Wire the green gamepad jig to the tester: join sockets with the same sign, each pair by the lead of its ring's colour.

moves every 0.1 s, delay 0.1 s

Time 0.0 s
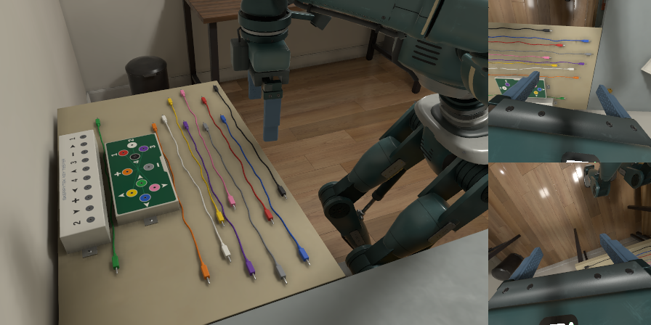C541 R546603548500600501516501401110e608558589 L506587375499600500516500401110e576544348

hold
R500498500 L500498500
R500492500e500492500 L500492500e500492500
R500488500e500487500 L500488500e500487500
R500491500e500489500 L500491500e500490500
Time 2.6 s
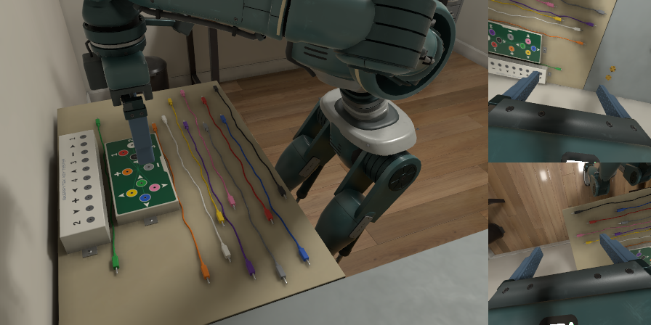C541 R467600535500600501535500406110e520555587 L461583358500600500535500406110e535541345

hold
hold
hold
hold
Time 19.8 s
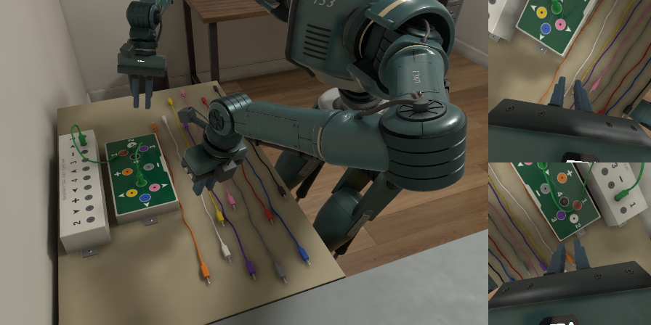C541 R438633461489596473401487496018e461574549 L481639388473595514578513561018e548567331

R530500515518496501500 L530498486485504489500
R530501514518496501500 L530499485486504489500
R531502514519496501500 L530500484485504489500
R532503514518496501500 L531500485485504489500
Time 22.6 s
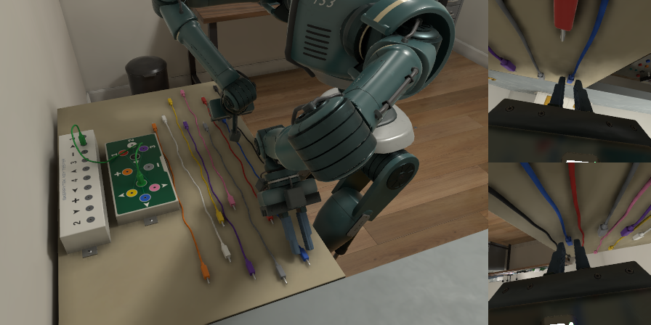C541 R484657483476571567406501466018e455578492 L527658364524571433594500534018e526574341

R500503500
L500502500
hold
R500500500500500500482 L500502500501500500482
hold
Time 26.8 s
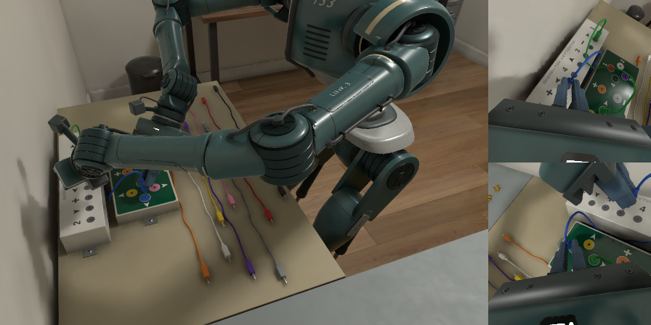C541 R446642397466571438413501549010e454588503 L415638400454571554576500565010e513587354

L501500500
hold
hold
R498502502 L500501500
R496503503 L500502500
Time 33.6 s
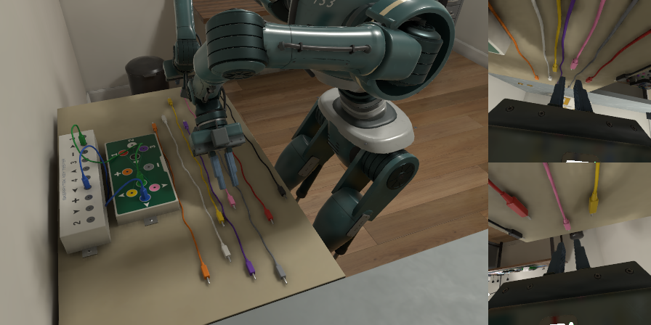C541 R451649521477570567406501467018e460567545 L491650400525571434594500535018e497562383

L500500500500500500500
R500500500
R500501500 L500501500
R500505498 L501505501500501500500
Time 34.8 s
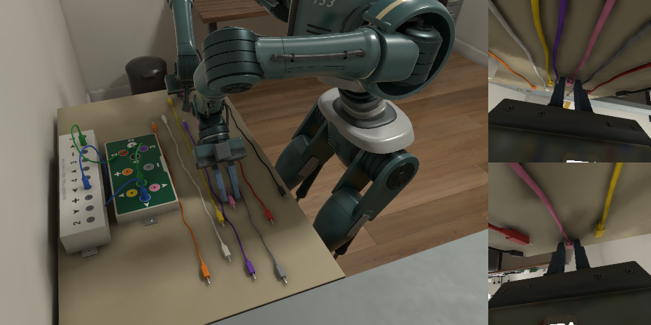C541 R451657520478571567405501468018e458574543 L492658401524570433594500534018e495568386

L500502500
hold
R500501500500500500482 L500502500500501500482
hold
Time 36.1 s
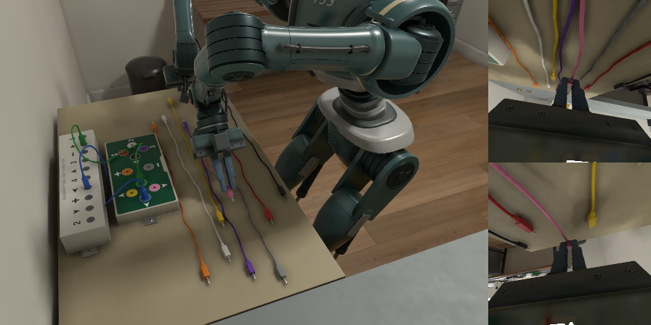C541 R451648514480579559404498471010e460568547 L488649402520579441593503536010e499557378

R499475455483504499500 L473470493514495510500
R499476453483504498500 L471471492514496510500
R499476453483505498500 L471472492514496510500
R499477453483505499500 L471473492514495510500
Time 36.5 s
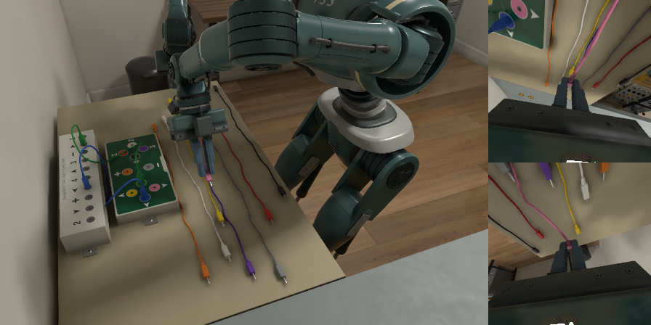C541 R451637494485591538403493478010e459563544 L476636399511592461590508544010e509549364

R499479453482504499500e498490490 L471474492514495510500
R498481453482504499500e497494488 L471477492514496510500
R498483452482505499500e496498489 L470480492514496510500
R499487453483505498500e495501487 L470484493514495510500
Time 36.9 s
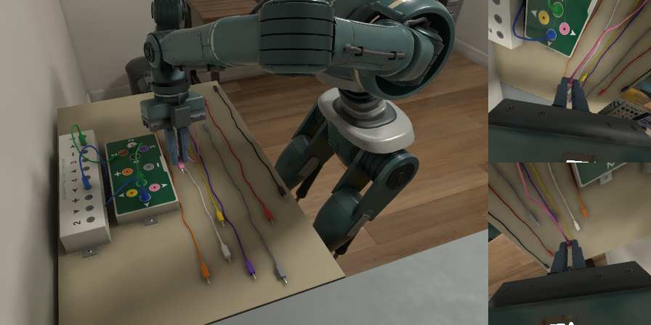C541 R451628473489598513401490487010e458561539 L463624396498598483585511552010e517548355

R499490453483504499500e495503486 L471487493514495510500
R498493453482504499500e496503488 L471490492514495510500
R498494453482504499500 L470493492514495510500
R498497453482504499500 L470497492514496510500
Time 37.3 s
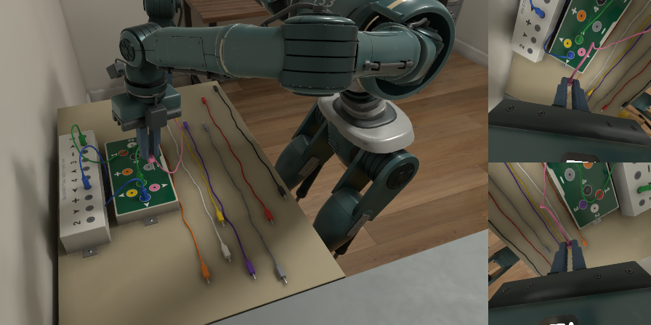C541 R450624452491599488401491496010e456562532 L450619392484599503579511561010e521553349

R498501453483504499500 L471500492514496510500
R499503453483504499500 L471503492514495510500
R499504454482505499500 L470504492514495510500
R498505454482505499500 L471505492514495510500e501517495
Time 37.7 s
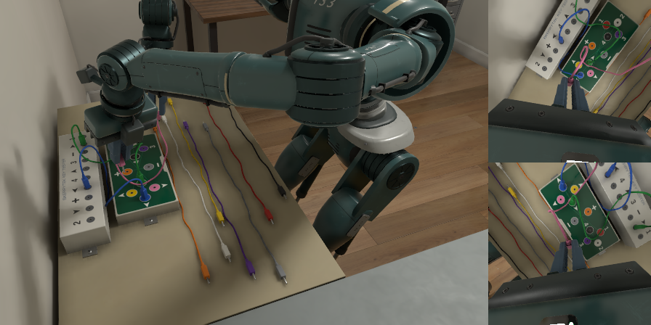C541 R450624433492594466400492503010e454566527 L439619389471593520574508567010e522559346

R498506455483504499500 L472507492514495510500
R498511457483504499500 L473510492513495510500
R498517462483504499500 L476516493512496510500
R499527474486503499500 L483526496510497508500
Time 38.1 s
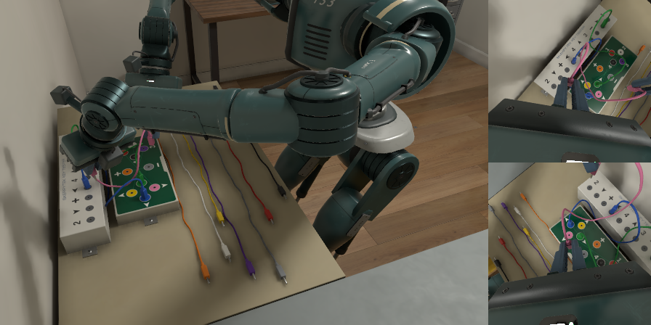C541 R449627411490580441401497513010e452578518 L425623385454580538567504574010e522571344

R500535487490502500500e502526497 L490534498509497506500
R500534496494502500500e503523501 L496532500506498504500
R501525499497501500500e503519502 L499524500503499503500
R500514501e502511501 L500512500
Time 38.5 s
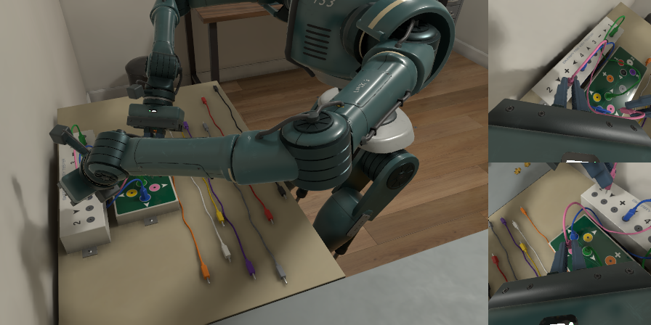C541 R449639405489572431401500516010e453586517 L421635385447572545564500577010e523581344

R500505501499500500500e500501501 L500504500
Re500499501
R500499500
hold
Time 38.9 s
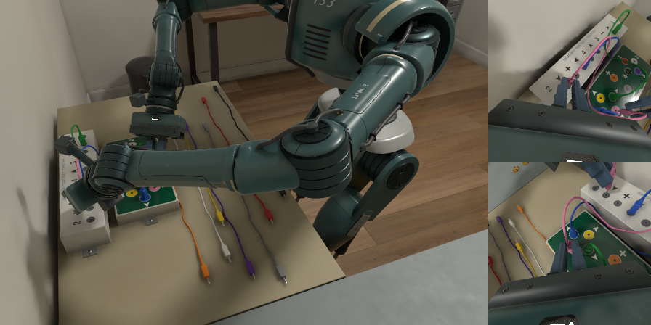C541 R449643406489571430401501516010e453589517 L421638385445571545564500577010e523583344

hold
hold
R500502500 L500501500
R500503500 L500502499
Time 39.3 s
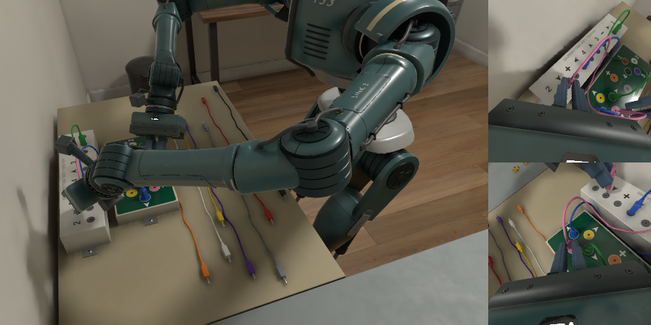C541 R449643406489571430401501516010e454589517 L421638385445571545564500577010e523583344

R500504500 L500503499
R500503500 L500502500
R500504500 L500503500
R500504500 L500504500
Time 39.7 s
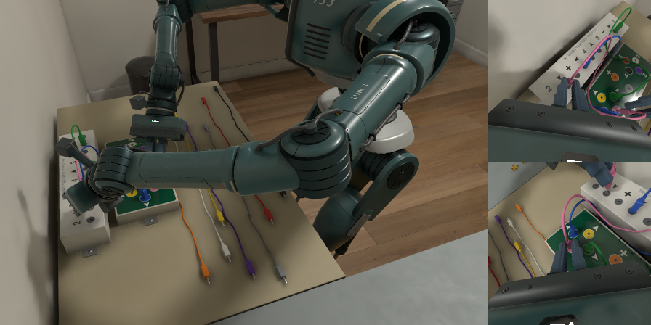C541 R449645406489571430401501516010e454590517 L421640384446571545564500577010e523584344

R501505500 L500505500
R501506501 L501506499
hold
hold
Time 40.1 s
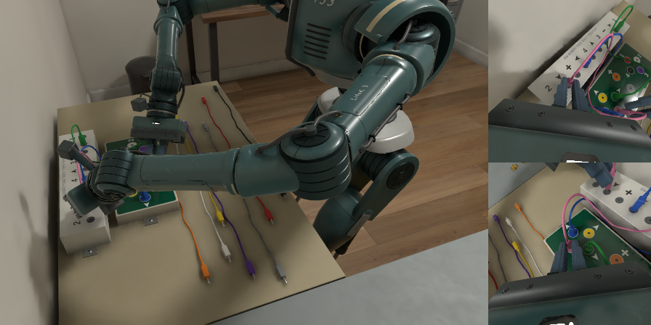C541 R449646405488570429401500516010e454591517 L421641384445570545564501577010e523585344

hold
hold
R501508501502500500500 L501508499
R501514502503500499500 L502513499499500498500
R501517503503500499500 L502516498498500497500
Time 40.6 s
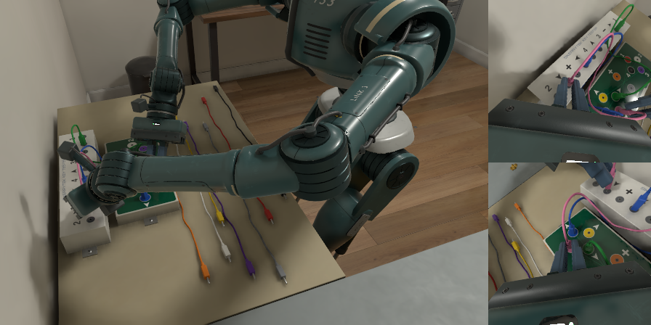C541 R449647405488570430401500516010e454592517 L421642384445570545564501577010e523586345

R501521503504500499500 L503520498
R501520503 L503520497498500496500
R501523504505500498500 L503522497
hold
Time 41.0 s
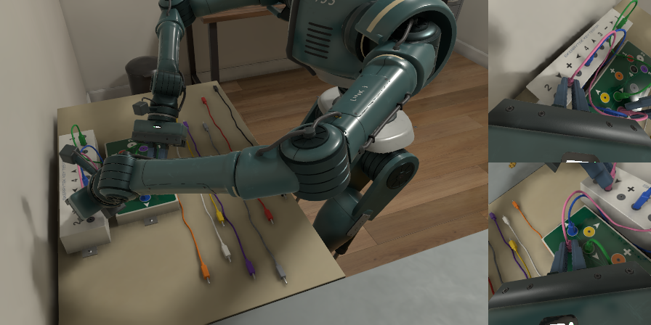C541 R449648405488569429401499516010e454593517 L421643384445570545564501577010e522587345

R501522504
R501518503505500498500 L503517498498500496500
R501513502 L502512499499500497500
R501506501503501498500 L501505499
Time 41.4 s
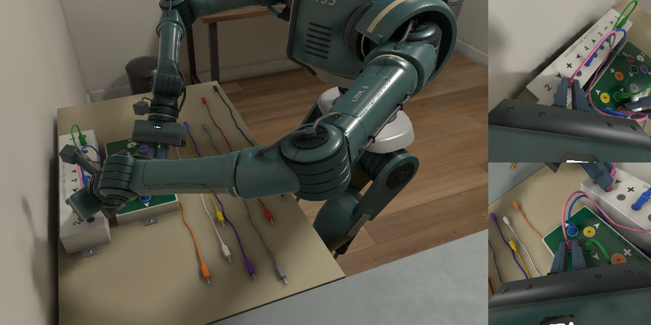C541 R449648405488569429401499516010e454593517 L421643384444570545564501577010e522586345

R500501500 L500500500500500498500
R500499500502500499500 L500499500
hold
hold
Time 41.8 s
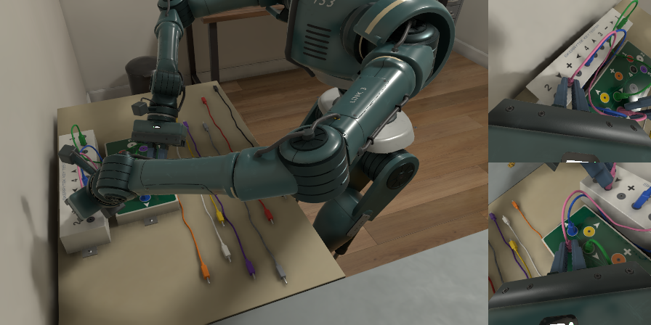C541 R449648405488571430401500516010e454593517 L421643384445570545564500577010e522586345

hold
R501500500500500500510 L500500500500500500510
R501500500500500500508 L500500500500500500508
hold
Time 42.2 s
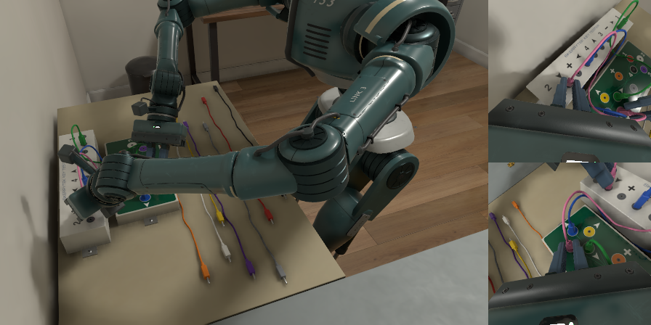C541 R449648405488571430401500516018e454593517 L421643384445571545564500577018e522586345

L500501500
hold
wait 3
R501491506e498490507 L505491496
R501482513501500500500e497483512 L510482492499501500500
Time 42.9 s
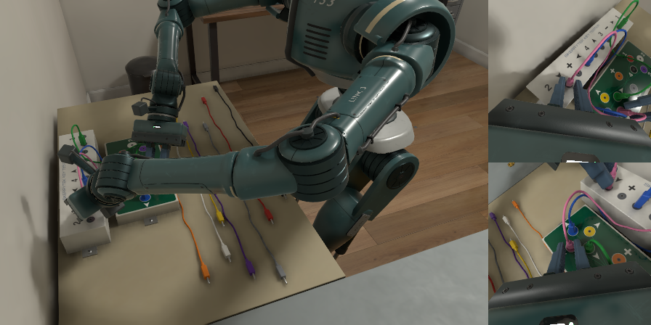C541 R449646406488571430401500517018e454591518 L421641384446571545564500577018e523585344

R501479520505498500500e497477514 L517480488495502497500
R499484525511497501500e498476513 L522484488491503493500
R496489527515496501500e498474505 L523489488488504491500
R496494526517495501500 L523494489486504490500
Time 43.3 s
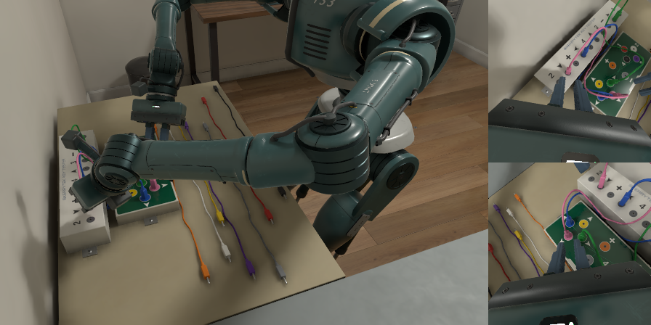C541 R449639415489578438401497513018e453583522 L429634379452578540566503575018e527578341

R495497525517495502500 L524497489486505489500
R495497525517495502500 L523496489486505489500e498479502
R495497526518495501500 L523497489485505489500e498479503
R495497526518494501500 L523497490485505489500e499482503
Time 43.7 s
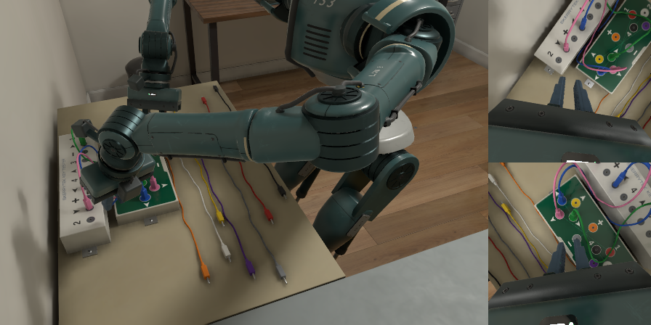C541 R447637428492593463400492503018e453572522 L440632374470593521573509568018e528567341

R495498526517494502500 L523499489486505489500e498484504
R495498526517495502500 L524500489486505489500e498486504
R495499527518495501500 L524500489485505489500
R494499527518495501500 L524501488485505489500
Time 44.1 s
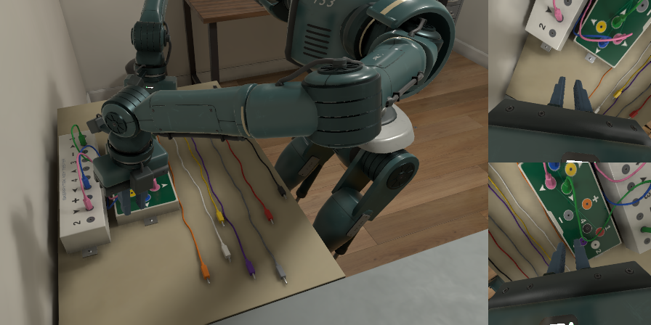C541 R445636440492599488401491492018e453566520 L451632369486599501580510560018e527561342

R494500527517495502500 L524502488486505490500
R494500528517495502500 L525504489486505490500
R494501529517495502500 L525505489485505489500
R493502529517495502500 L525506488485504489500
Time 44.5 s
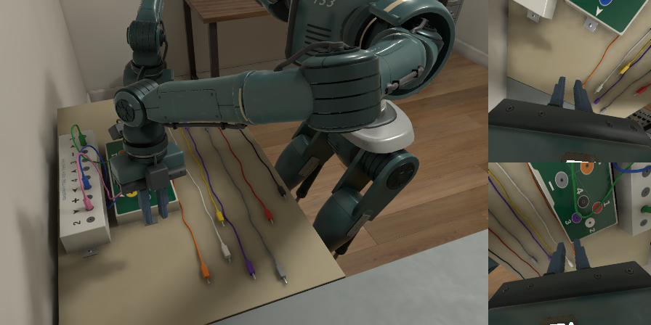C541 R442636453489598513402491482018e453563517 L462634364501598479585510551018e526557344

R494503529518495502500 L525507487485504489500
R494503528518495502500 L525508487486505489500
R493504528517495502500 L525510488486505489500
R494506527517495501500 L524512489485505490500e493508503
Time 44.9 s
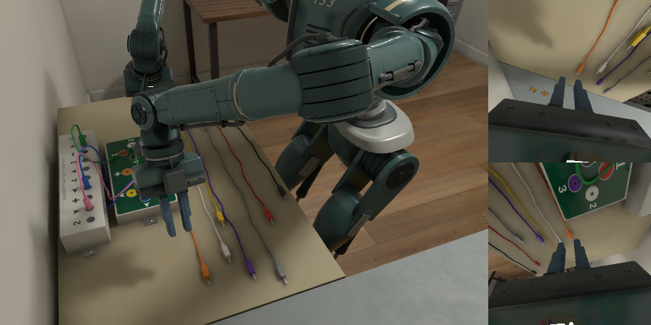C541 R439638465484591538404494473018e453562514 L473637358514589458590506543018e523556346

R495513524517495501500 L521517490485505490500e489514505
R496520519516495502500 L516523491487504490500
R497523512513496501500 L509525494490503492500
R499522505508498501500 L504522498493502495500
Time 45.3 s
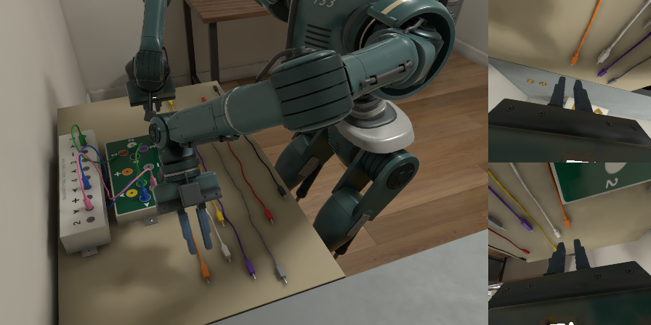C541 R437645474479580557406500466018e453566508 L480647354523577440593501537018e517563349

R500514501504499501500 L501513500
hold
hold
L500500500
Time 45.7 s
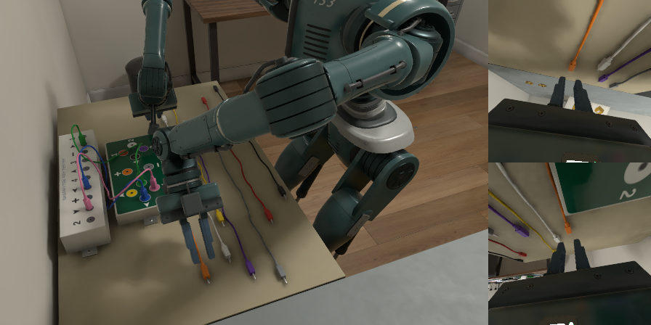C541 R437649474478577560406500465018e453569505 L480650354524575438593500536018e515565351

R500501499 L500501500
R500505499 L500505500500501500500
R500510498 L499510501e499512499
R500514498 L499514501500501500500e500517498
R500516499500501500500e500508494 L500516500500501500500e500515499
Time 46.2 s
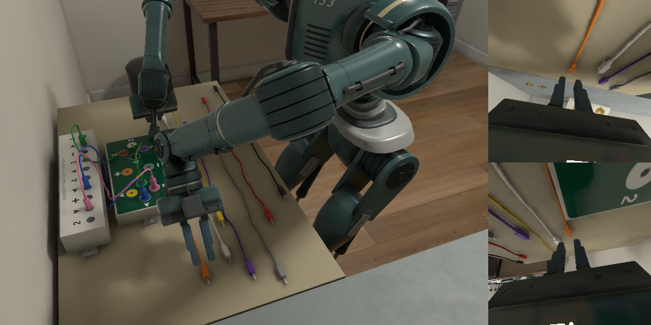C541 R437652473478577559406500465018e453571504 L480653355523575438594500535018e515569350

R500514500 L500514500
R500510500 L500510500
R500507500 L500507500
L500503500
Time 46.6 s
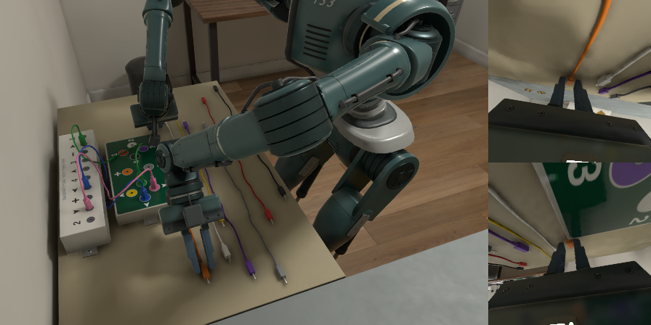C541 R437657473479577560406500466018e453573502 L480658354523575437594500534018e515572351

L500502500
hold
R500501500500500500482 L500502500500500500482
hold
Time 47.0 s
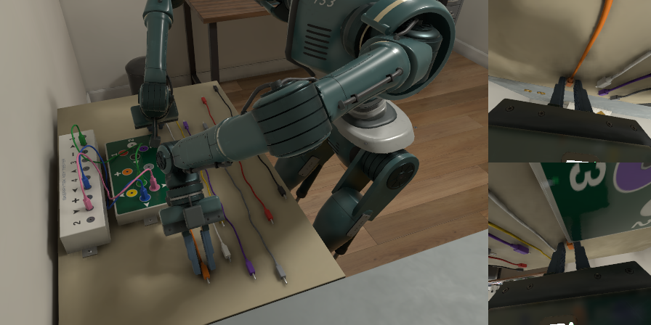C541 R437657473478577560406500466015e453574502 L480658354523574437594501534015e514573351

R500501500
hold
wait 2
R501490497497500499500 L499491503502498502500
R502479493493501499500 L496480506504496506500
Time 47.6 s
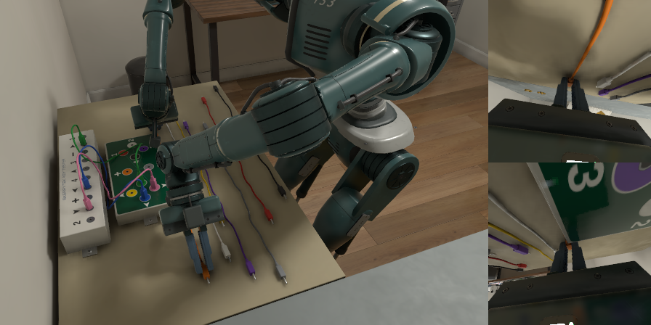C541 R437657473479578559406500466010e453572503 L480658355523575437594501535010e515572350

R501473488489503499500 L491472510506493510500
R500473484487504498500 L486470512507491511500
R498476483486504498500 L482472513507490512500
R498479483486504499500 L480475513507490513500
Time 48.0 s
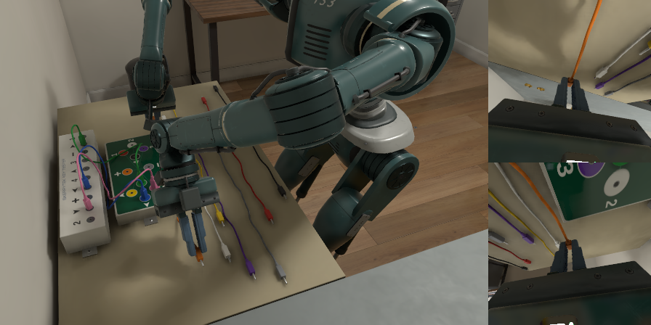C541 R437646467483587546405497470010e453566510 L475646359517583447588511546010e519565347

R498481482486504499500 L479476513507490513500
R498481482486504499500 L479476513508490513500
R497481482486504499500 L479477513508491514500
R498481482486504498500 L479477513507491514500
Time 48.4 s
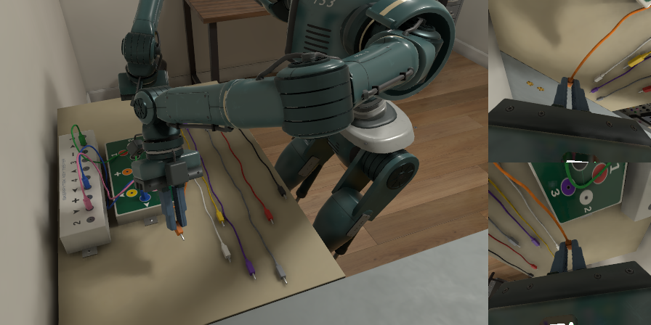C541 R436637459486595527403492477010e453562516 L466635365507591459577521560010e521561346

R498482482486504499500 L479478514507490513500
R497484482485504499500 L478480514508490513500
R497486482485504499500 L478483513508490513500
R498487482486504499500 L478484512507490513500
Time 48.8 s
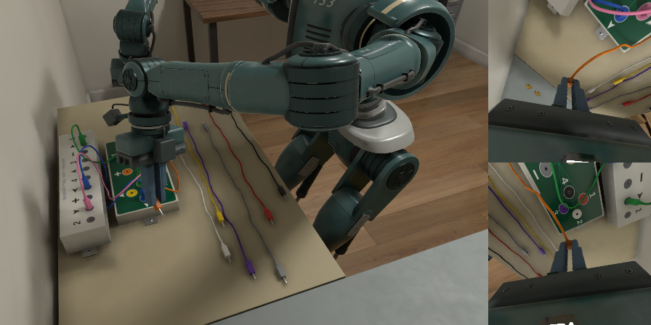C541 R436630452489599508402490484010e453562520 L458627370495595468564527572010e522559346

R498489482486503498500 L479487513507491513500
R498491482486503498500 L479489513508491514500
R497494482486504499500 L478492513508490514500
R497496482486504499500 L478494512507490513500e498499502
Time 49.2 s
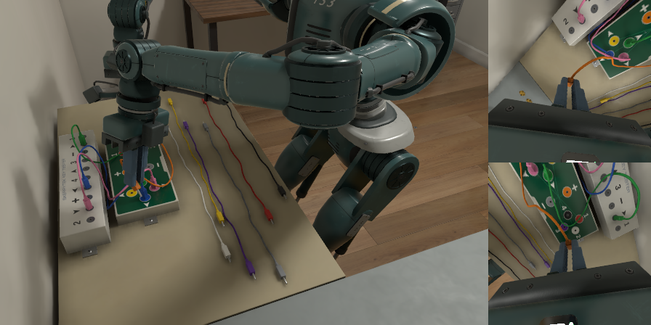C541 R435625443491598485401490492010e454564525 L447620377477595479544529585010e521559347

R497497482485504499500 L478496512507490513500
R497498482485504499500e501506509 L479497512507490513500
R498500482485504499500 L479500512508491514500
R498502482486504499500 L478502512508491514500
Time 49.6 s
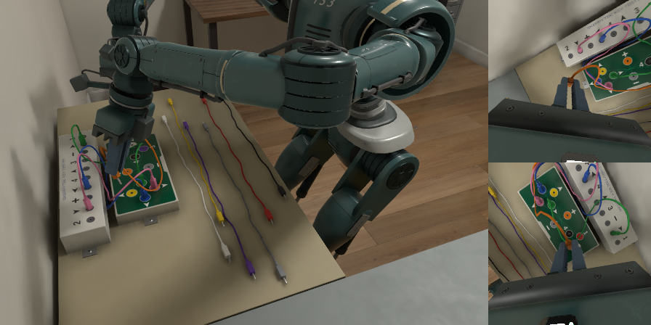C541 R433624435491593464400491500010e454567528 L437618382461591485524526593010e520560348

R498503483486503499500 L478504512507490513500
R497504483486503499500 L478504512507490513500
R497505484487504499500 L479505512507490514500
R497507485487504499500 L480506511508490514500
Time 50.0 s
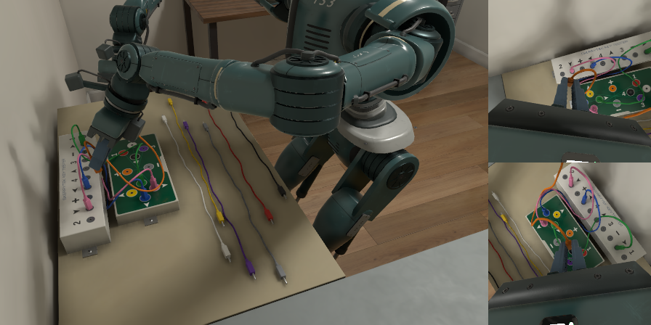C541 R432625427491583445400494507010e454573530 L428620388446583488505518598010e517565349

R498510485486503499500 L481510510507491513500
R498514485486503499500 L482516509507491513500
R498524488487504499500 L487526507506492511500
R499532492489503499500 L492533504505493509500
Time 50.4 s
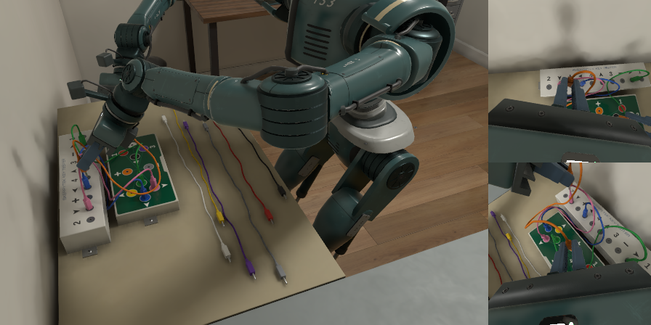C541 R431631421489571430401498514010e455582531 L419626392432572488489506599010e514573352

R500531496492502499500 L496531501503495506500e498522503
R500524499496501500500 L499524500502497504500e499514502
R500514500498500500500 L500514499
R500505500
